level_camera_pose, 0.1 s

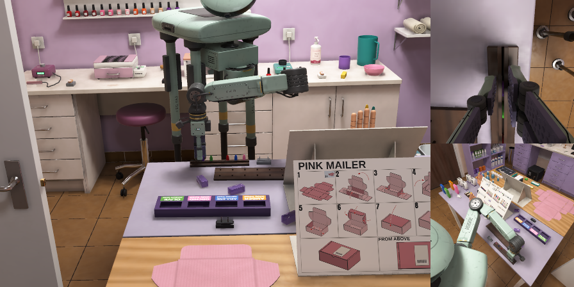R -88 783 1808, 0 100 0, 3 0 100, 14. Base. Camera 830, -1 38 93, 100 4 0
R478696702500600500503500600014 B500500500

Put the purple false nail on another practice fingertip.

R478696702500600500503500600000
